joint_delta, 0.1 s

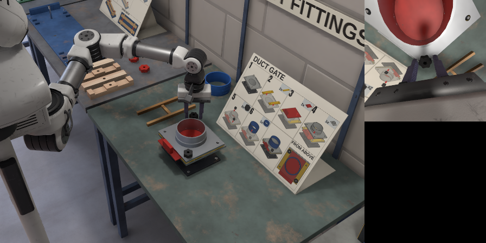R joints -51 102 89 103 78 88 -107, 739 -7 101, 0 0 -100, -83 56 0, 39. Torso joints 626. Base. Camera 88 -928 1030, 42 64 -65, 84 -54 1

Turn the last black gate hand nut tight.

R501512509498490492255482 B500500500
